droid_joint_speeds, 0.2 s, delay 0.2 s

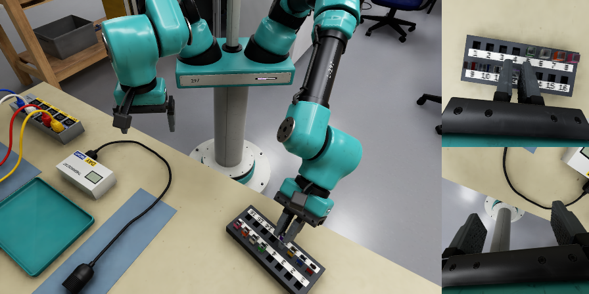R joints -7 33 99 -25 54 23, 636 -256 993, 0 0 -100, 0 -100 0, 94. L joints -13 63 63 9 23 -52, 859 25 880, 48 -45 -75, -76 -64 -10, 12. Camera 1111 -129 1412, -68 5 -73, 7 100 1

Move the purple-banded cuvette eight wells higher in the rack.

[0.00, 0.00, 0.00, 0.00, 0.00, 0.00, 0.00, 0.00, 0.05, -0.10, -0.06, 0.17, 0.11, 1.00]
